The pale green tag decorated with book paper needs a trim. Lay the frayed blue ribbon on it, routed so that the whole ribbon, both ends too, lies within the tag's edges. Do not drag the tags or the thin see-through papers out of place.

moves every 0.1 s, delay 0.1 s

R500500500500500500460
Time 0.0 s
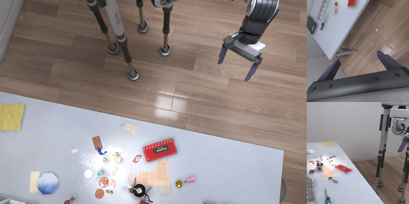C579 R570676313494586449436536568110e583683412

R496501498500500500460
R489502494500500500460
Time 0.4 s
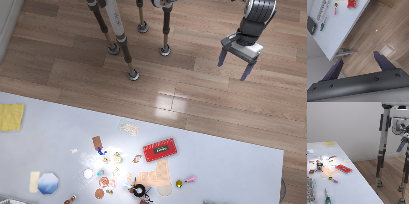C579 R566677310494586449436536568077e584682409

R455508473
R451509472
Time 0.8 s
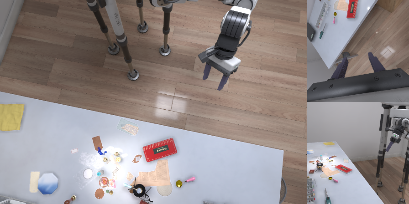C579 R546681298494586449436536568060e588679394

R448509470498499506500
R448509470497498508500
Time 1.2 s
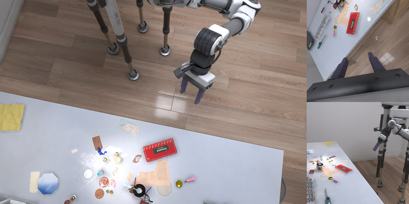C579 R525684286487583446431532565060e588679373

R448510470497498509500e487511450
R449510470496497509500e483514452
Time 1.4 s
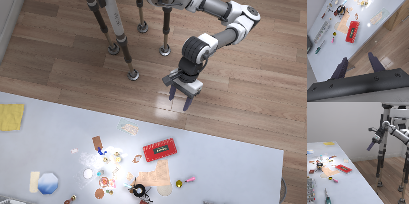C579 R517686281484582445429529564060e588680367

R449510470496497509500e480513454
R448510470497498508500e477512454
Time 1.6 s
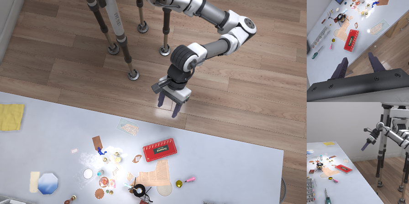C579 R503689274480579442425526561060e582683352

R449511470497498508500
R449512470497498509500
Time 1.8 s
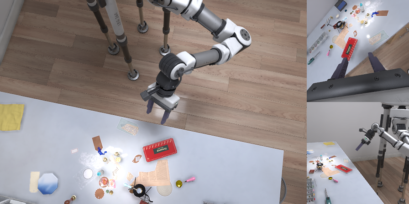C579 R495690269477577441423523560060e580684347

R449513470496498509500
R450514470496498508500
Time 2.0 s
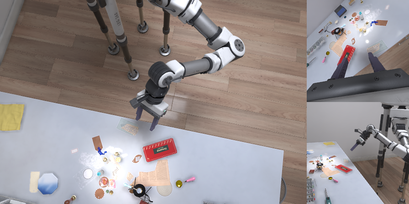C579 R482694261472574438421519558060e571688335

R450514470497497508500
R451515470497497509500
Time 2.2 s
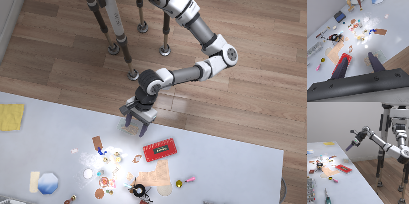C579 R472697255470571436419515556060e564691328

R451517470496498509500
R452518470496498508500
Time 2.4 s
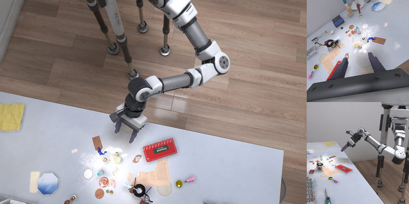C579 R461700249466567434417511554060e556694324

R452521471497497508500
R454523471497497509500
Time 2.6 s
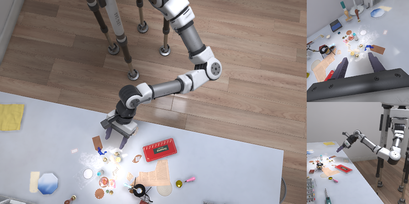C579 R454703245465565433416509553060e553696321

R459525474497498508500
R465525477497498507500
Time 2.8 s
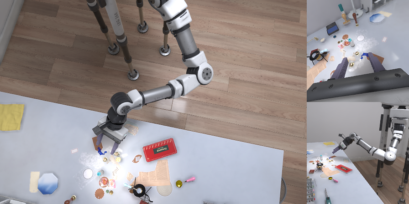C579 R442709238461561431414504551060e541701317

R474522483497498506500
R485516489
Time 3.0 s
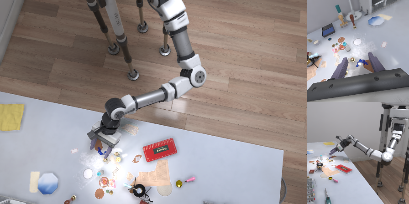C579 R436714235460558429413501550060e536704317

R494509494499499502500
hold
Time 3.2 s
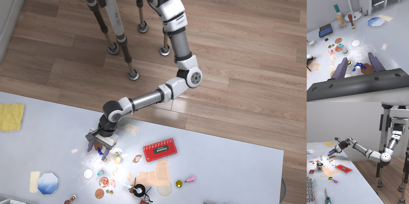C579 R434716233459557428413500549060e534705317

R500501499
hold
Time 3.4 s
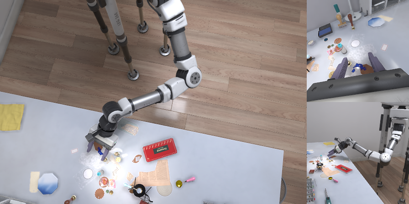C579 R434717233459557428413500549060e534706317

hold
hold
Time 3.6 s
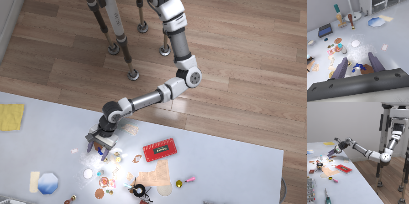C579 R434717233459557428413500549060e534706317

R501501500500500500460
R502502500500500500460
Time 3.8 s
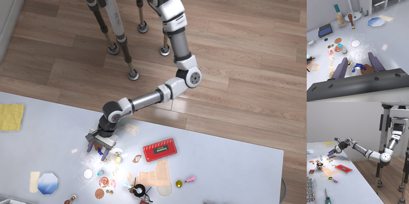C579 R434717233459557428413500549060e534706317

R503503500500500500460
R503503500
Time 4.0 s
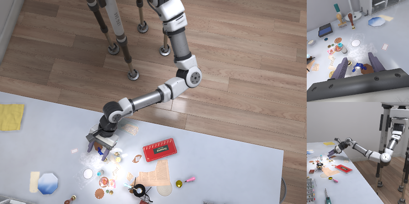C579 R435717233459557428413500549059e535706318

R502504500500500500460
R502504500500500500467
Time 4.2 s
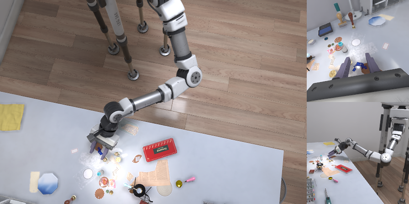C579 R435718233459557428413500549038e535706318

R503504500
R503504500
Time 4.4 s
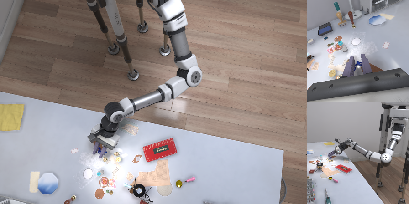C579 R435719233459557428413500549020e535707318

R502505501
R501505501
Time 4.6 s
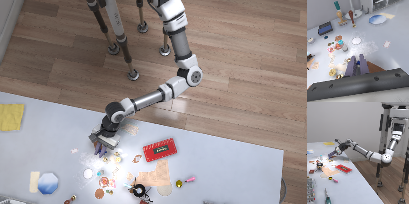C579 R436719233459556428413500549012e535707319

R500505500
R500505500
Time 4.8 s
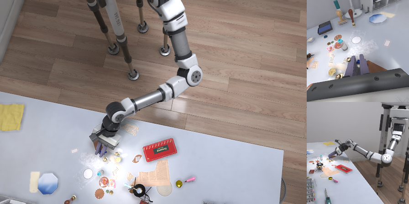C579 R436721233459557428413500549012e536708320

R500506500
R500506500
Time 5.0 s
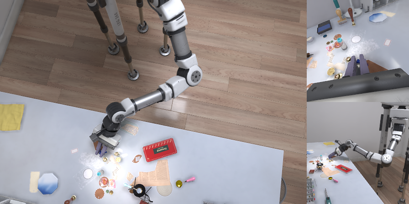C579 R436722233459557428413500549012e535708320

R500506500
R500506500
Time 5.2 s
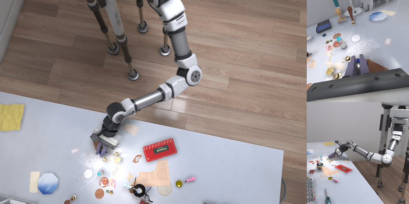C579 R436723233459556428413500549012e535709321

R500500500
hold
